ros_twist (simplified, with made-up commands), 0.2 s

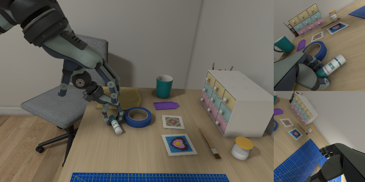R 502 -44 1035, 0 0 -100, 100 0 0, 81, tips 13 -10 103, 18 89 104, 3 90 105, -11 90 102. L 522 226 757, 12 -30 -95, -93 -37 0, 28, tips 13 -18 105, 18 -59 105, 3 -58 105, -10 -60 102. Camera 577 -349 1208, 5 88 -48, 100 -3 5

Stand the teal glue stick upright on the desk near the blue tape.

right_twist: {linear: {x: 0.000, y: 0.000, z: 0.000}, angular: {x: 0.00, y: 0.00, z: 0.00}}
right_gripper: {position: 0.081}
right_thumb: {thumb_x: 0.000, thumb_y: 0.000, thumb_z: 0.000}
right_index: {index_x: 0.000, index_y: 0.000, index_z: 0.000}
right_middle: {middle_x: 0.000, middle_y: 0.000, middle_z: 0.000}
right_ring: {ring_x: 0.000, ring_y: 0.000, ring_z: 0.000}
left_twist: {linear: {x: 0.000, y: 0.000, z: 0.000}, angular: {x: 0.00, y: 0.00, z: 0.00}}
left_gripper: {position: 0.019}
left_thumb: {thumb_x: 0.000, thumb_y: -0.011, thumb_z: 0.000}
left_index: {index_x: 0.000, index_y: 0.013, index_z: 0.000}
left_middle: {middle_x: 0.000, middle_y: 0.014, middle_z: 0.000}
left_ring: {ring_x: 0.000, ring_y: 0.014, ring_z: 0.000}
